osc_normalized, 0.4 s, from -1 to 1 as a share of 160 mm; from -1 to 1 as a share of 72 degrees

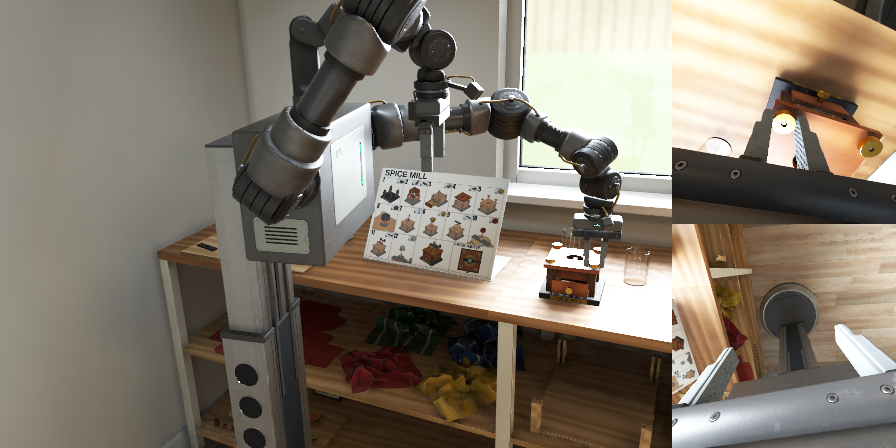R 316 -19 468, 0 0 -100, 0 -100 0, 110. L 647 367 112, 0 0 -100, -100 4 0, 25. Base. Camera 555 -1208 755, -34 88 -33, 94 34 -6

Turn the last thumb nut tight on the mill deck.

[0.000, 0.000, 0.000, 0.000, 0.000, 0.000, -1.00, -0.001, 0.006, -0.001, 0.000, 0.001, -0.087, 0.99, 0.000, 0.000, 0.000]
